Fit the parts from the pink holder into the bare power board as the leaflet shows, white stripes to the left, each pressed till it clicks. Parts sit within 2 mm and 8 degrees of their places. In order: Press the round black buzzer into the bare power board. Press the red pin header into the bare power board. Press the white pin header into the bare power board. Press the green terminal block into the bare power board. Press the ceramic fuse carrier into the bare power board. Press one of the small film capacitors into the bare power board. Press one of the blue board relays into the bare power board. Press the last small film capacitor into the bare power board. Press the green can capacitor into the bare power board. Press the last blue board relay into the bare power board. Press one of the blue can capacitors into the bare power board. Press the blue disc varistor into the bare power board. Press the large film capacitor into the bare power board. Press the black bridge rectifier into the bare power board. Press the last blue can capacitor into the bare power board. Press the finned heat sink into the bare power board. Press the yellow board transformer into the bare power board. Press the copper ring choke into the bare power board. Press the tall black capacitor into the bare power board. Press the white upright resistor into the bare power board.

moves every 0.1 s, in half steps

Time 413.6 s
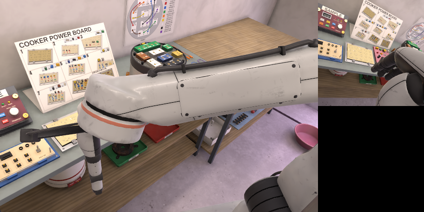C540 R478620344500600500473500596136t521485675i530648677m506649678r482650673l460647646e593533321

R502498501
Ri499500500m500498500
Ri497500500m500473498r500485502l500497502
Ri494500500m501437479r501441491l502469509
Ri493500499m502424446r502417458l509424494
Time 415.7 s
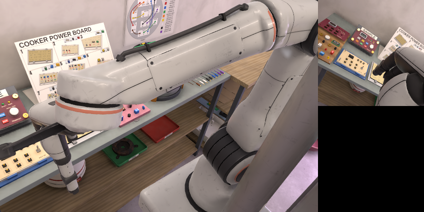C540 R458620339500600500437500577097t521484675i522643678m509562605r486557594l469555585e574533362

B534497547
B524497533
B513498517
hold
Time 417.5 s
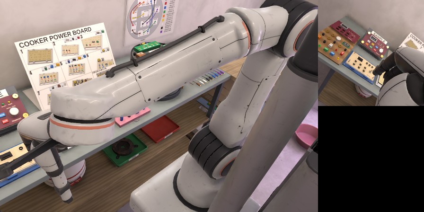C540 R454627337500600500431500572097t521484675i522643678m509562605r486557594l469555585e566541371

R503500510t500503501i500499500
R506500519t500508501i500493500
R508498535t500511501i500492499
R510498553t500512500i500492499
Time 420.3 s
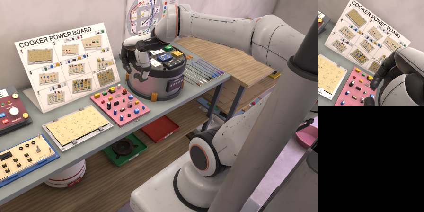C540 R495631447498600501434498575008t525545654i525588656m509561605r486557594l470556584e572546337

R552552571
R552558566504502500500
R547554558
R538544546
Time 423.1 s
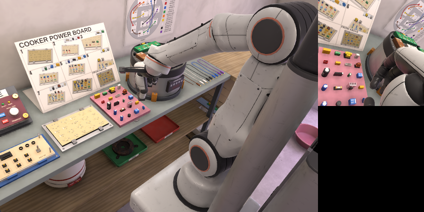C540 R501664463499600505483495599009t524545654i525588657m509561605r486557594l469556584e561540359

R487548495502524501500
R482554496502526501500
R481562495502530501500
R481564495502532501500
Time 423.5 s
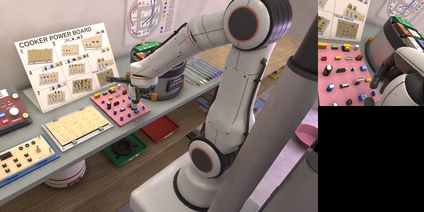C540 R497677462500600505505495600009t524545654i525588657m509561605r486557594l469556584e552540370

R483558494502528501500
R487544495502522501500
R493530495502516501500
R497516497
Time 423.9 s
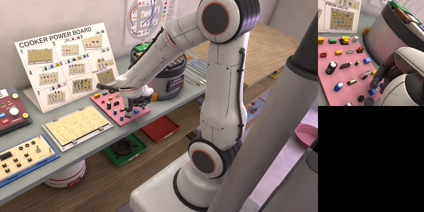C540 R495686461500600507520493598009t524545654i525588657m509561605r486557594l469556584e541543380

R500506500500502500500
R500500500
hold
hold
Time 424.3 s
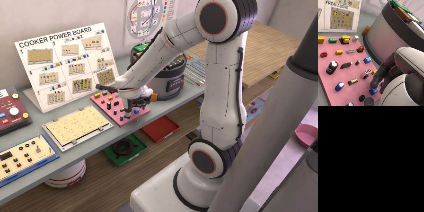C540 R494687461500600507520493598009t524545654i525588657m509561605r486557594l469556584e540543380

hold
R499506497500498500500
R493512495502494501500
R491520495503494499500
R491526495503494499500
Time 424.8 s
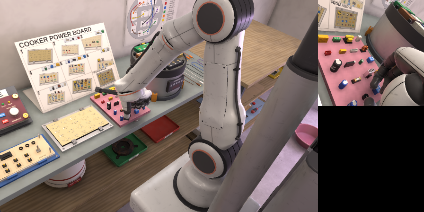C540 R493689460501600507517493598009t524545654i525588657m509561605r486557594l469556584e538544382

R494524498
R498516499
hold
R503500499
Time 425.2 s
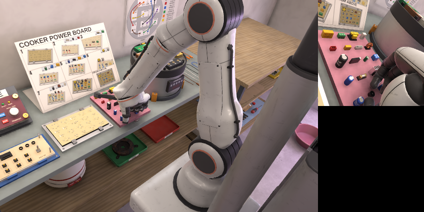C540 R492693460501600508515492598009t524545654i525588657m509561605r486557594l469556584e534545384

hold
hold
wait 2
R502502501
R503504503
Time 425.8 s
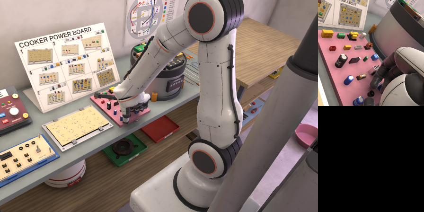C540 R492693460501600508515492598009t524545654i525588657m509561605r486557594l469556584e534545384

R505506504
R507506505
R507508505
R507508505
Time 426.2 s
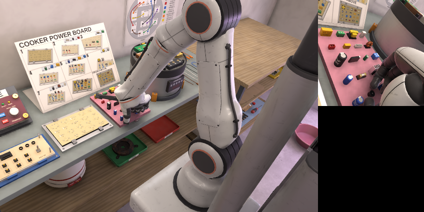C540 R493695461501600508515492599009t524545654i525588657m509561605r486557594l469556584e533546386

R507506505
R501498498
hold
hold
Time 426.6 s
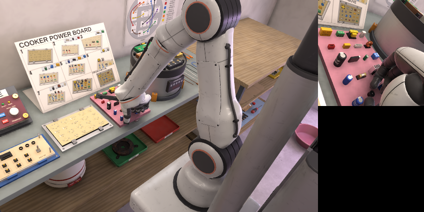C540 R493695461501600508515492598009t525545654i525588657m509561605r486557594l469556584e533546386

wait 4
R502498501t500502501i500497500
Rt499505500i500495500
Ri500495500
Rt500504500i501495500
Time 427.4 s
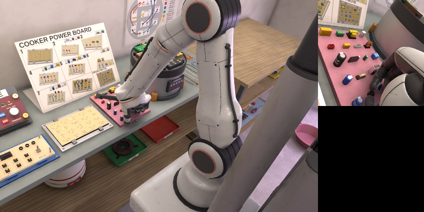C540 R494695461501600508515492598003t524549654i525585657m509561605r486557594l469556584e533546386

Ri501495500
Rt500502500i500495500
Rt500500499i500499499
Rt501502498i501497497m500500498r500500497l501500498
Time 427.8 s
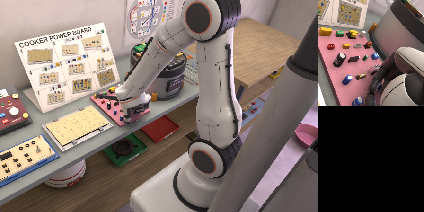C540 R494695461501600508515492598000t524550655i526581657m509561605r486557594l469556584e533546386

Rt501505497i501494496m500500495r500500496l501501496
Rt501506497r500500496
Rt501507498i501494498m500500495r500500496l501501496
Rm500500496r500500496l501501497
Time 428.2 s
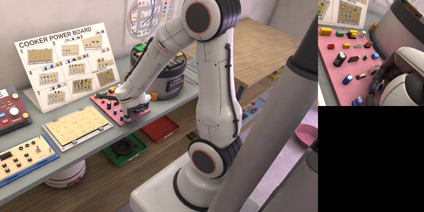C540 R494695461501600508515492598000t525551654i526580656m509562599r486557589l470557580e533546386

Ri501494498m500500496r500501496l501501497
Rt500507497i501493497m500500496r500501496l500501497
Rm500500496r500501496l500501497
Rm500500496r500501496l500501497
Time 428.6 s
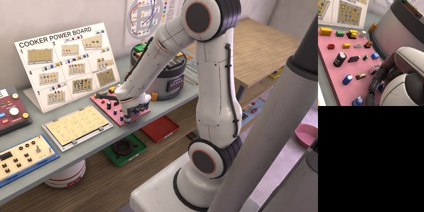C540 R493695461501600508515492598000t524551654i526580657m509562594r486558584l470558576e533546386

R502494501m500501496r499501497l500501497
R502488501
R501480498m500502498r499502498
R501472498
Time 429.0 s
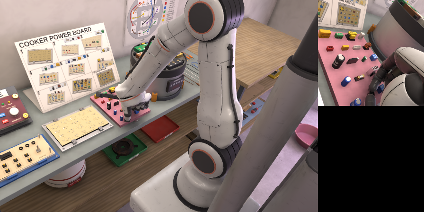C540 R493693461501600508515492598000t524551654i526580657m509563590r486559581l469559573e535545384

R501468498
R502468501
R502478501
R502488501
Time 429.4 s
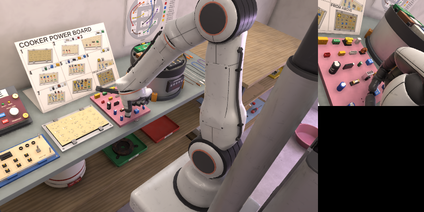C540 R494687461501600508515492598000t524551654i526580657m509564589r485560580l469559573e540543380

R500494500
hold
hold
hold
R501492498500502500500
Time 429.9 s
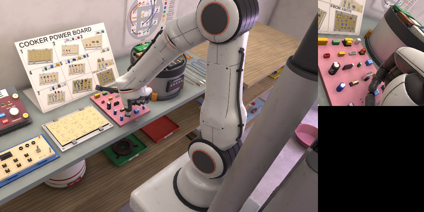C540 R493686461501600508515492598000t524551654i526580657m509564589r485560580l469559573e540543380

R497484497499504502500
R486484491499512502500
R475490482500524500500
R460496470498536499500
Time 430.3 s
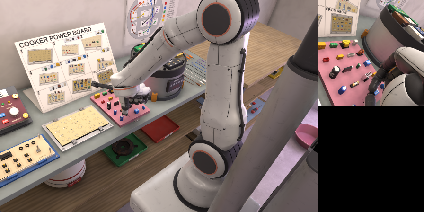C540 R490683459500600508526492596000t524551654i526580657m509564589r485560580l469559573e539543379

R450498462496544500500
R445500458496550500500
R442500455496554500500
R439500452496556500500
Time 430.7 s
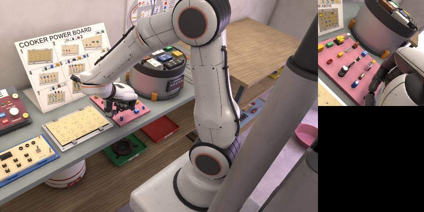C540 R479683450502600507559493580000t524551654i526580657m509564589r485560580l469559573e526547382

R441500452495554502500
R440502454495554502500
R440500454495554502500
R440500454497554503500
